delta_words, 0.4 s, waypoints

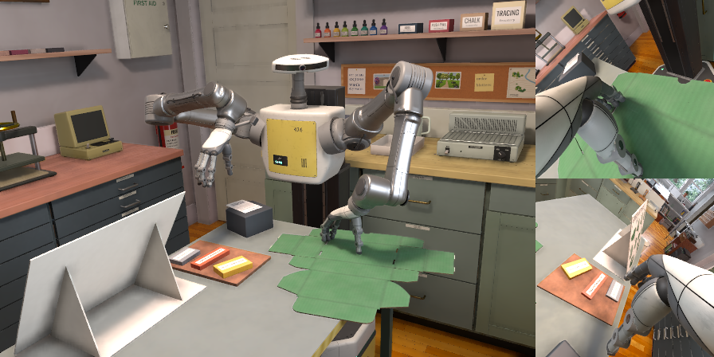R -168 414 1375, 0 100 0, -54 0 -84, 104, tips 9 -10 133, 25 112 135, 7 113 135, -11 113 131. L 205 622 1307, -2 100 2, 62 3 -78, 104, tips 9 11 132, 25 -113 134, 6 -112 135, -11 -113 131. Base. Camera 637, -1 30 96, 100 5 0

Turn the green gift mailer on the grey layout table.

R near 1 L right 1 up 12 near 1 tipright 1 close 7t501494502i501499500m501510502
